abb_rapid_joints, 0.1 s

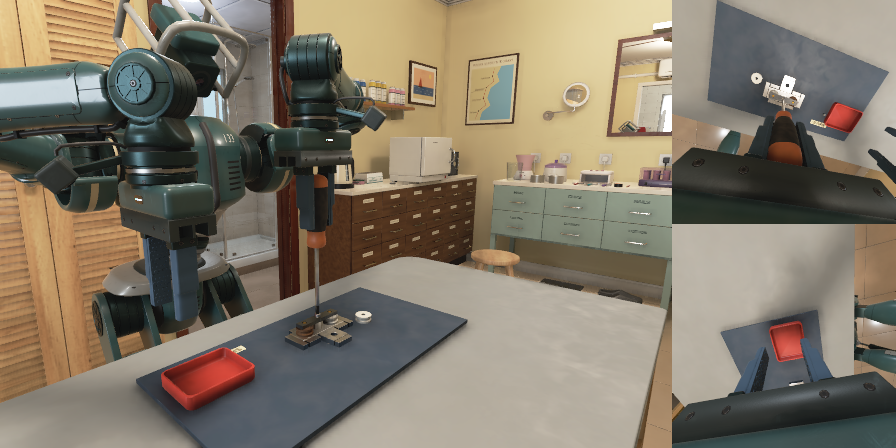R joints 107 46 -100 85 -79 93 -51, 516 -264 124, 0 0 -100, -100 -1 0, 45. L joints 109 -3 -93 56 -73 96 -115, 513 -54 180, 1 0 -100, 11 -99 1, 29. Torso joints 332. Base. Camera 905 -434 279, -67 72 -19, 73 68 0
T_ROB_R: MoveAbsJ [106.8,45.8,-99.9,85.5,-78.6,93.2,-51.4], vmax, fine, tool0;
T_ROB_R: g_MoveTo 45.4;
T_ROB_L: MoveAbsJ [108.5,-3.1,-93.2,55.5,-72.8,96.5,-114.6], vmax, fine, tool0;
T_ROB_L: g_MoveTo 29.0;
Set_torso [332.5];
Set_base [0.0,0.0,0.0];

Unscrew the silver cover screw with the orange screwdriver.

T_ROB_R: MoveAbsJ [106.7,45.7,-99.9,85.2,-78.5,93.2,-51.5], vmax, fine, tool0;
T_ROB_L: MoveAbsJ [108.9,-3.2,-95.0,55.2,-71.2,95.7,-86.2], vmax, fine, tool0;
T_ROB_L: g_MoveTo 0.0;
